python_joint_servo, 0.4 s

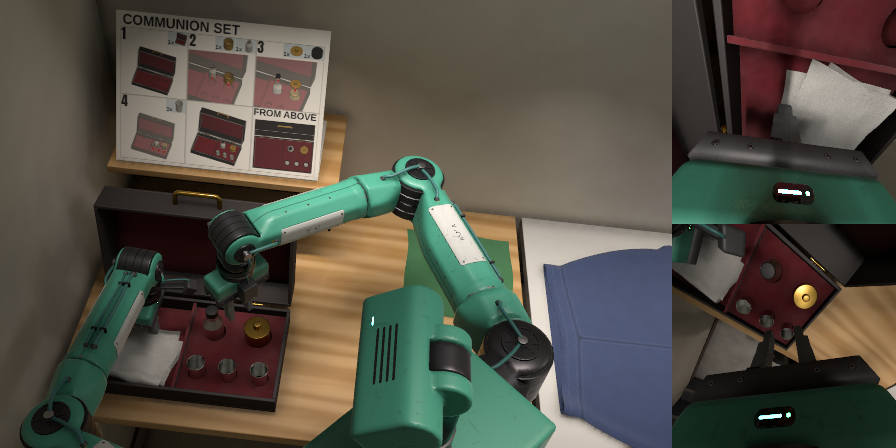R joints 90 26 -83 106 -89 96 -98, 528 -46 193, 0 1 -100, -3 -100 -1, 30. L joints 78 15 -89 67 80 -83 -86, 701 57 24, 0 0 -100, -67 74 0, 0. Torso joints 597. Base. Camera -153 401 1355, 47 -47 -75, -66 -75 6
right.servo_j([1.568, 0.449, -1.447, 1.845, -1.545, 1.683, -1.711])
right.gripper.move(0.030)
left.servo_j([1.368, 0.263, -1.550, 1.162, 1.400, -1.457, -1.500])
left.gripper.move(0.000)
torso.move(0.597)
base.move(0.000, 0.000, 0.000)

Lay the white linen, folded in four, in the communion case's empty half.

right.servo_j([1.568, 0.448, -1.447, 1.843, -1.545, 1.684, -1.711])
left.servo_j([1.363, 0.288, -1.551, 1.200, 1.397, -1.458, -1.487])
